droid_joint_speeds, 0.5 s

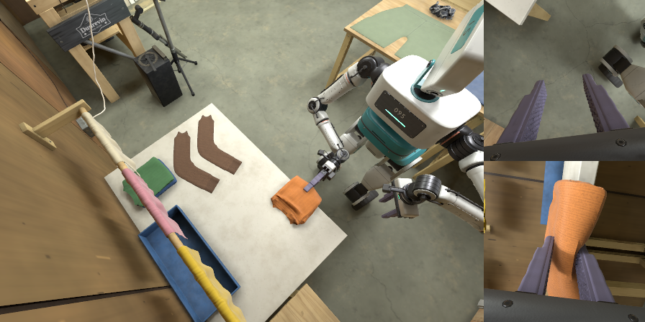R joints 28 21 -82 100 -58 -69 5, 520 -4 5, 99 15 -6, -6 0 -100, 29. L joints 100 59 -81 120 104 -103 25, 374 248 172, 0 0 -100, -60 -80 0, 52. Torso joints 282. Base. Camera 946 165 1152, -20 -37 -91, -84 54 -4

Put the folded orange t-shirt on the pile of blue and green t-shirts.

[0.01, 0.00, 0.01, 0.01, 0.01, 0.00, -0.02, 0.92, 0.00, 0.00, 0.00, 0.00, 0.00, 0.00, 0.00, 0.60, 0.000, 0.000, 0.000, 0.000]
